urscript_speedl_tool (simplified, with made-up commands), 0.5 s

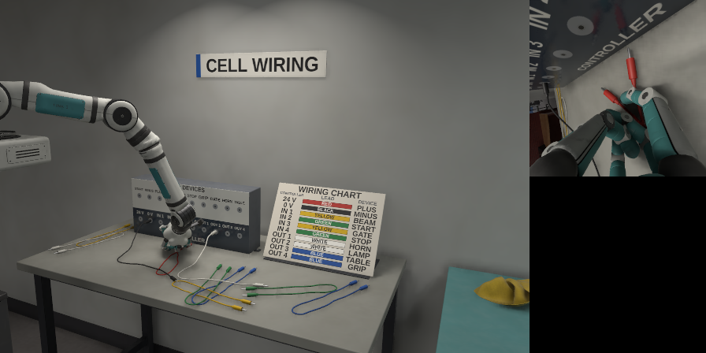R -357 625 1651, -28 71 65, -31 57 -76, 25, tips 0 29 98, 20 -6 146, -7 -11 122, -12 17 147, -26 -8 109. Base. Camera 643, 0 20 98, 100 -1 0

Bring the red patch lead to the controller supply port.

speedl(in_tool([0.005, 0.007, 0.008, 0.00, 0.00, 0.00]), a=5)
rq_move(209)
set_thumb([0.000, 0.000, 0.000])
set_index([0.008, 0.008, 0.004])
set_middle([0.000, 0.000, 0.000])
set_ring([0.006, 0.011, 0.004])
set_little([0.000, 0.000, 0.000])
set_base([0.000, 0.000, 0.000])
